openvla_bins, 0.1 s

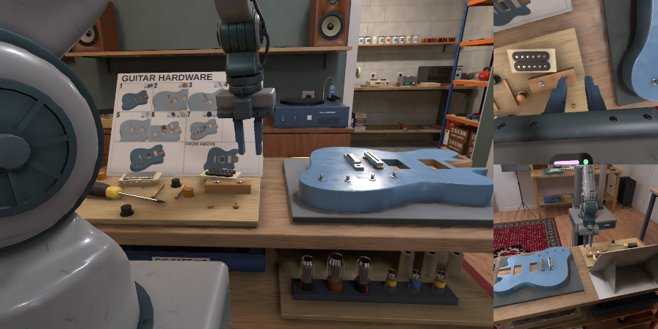R 8 -35 622, 8 90 43, 97 2 -22, 26. Camera 1134, -2 -95 -31

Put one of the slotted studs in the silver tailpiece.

124 133 128 123 128 132 60
